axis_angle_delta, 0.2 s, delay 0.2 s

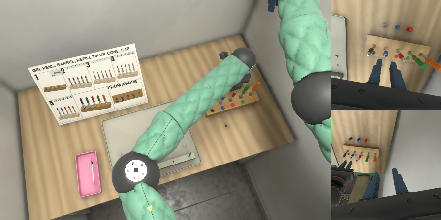R 993 -385 414, -30 -8 -95, 28 -96 0, 30. L 849 -185 177, 0 0 -100, -14 -99 0, 20. Base. Camera 534 220 1068, 34 -14 -93, -38 -92 0

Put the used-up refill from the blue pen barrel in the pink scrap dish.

right position: 0.0 0.0 0.0
left position: 0.0 0.0 -3.0; rotation: 0.28 -0.07 0.96 0.1
base: 0.0 0.0 0.0
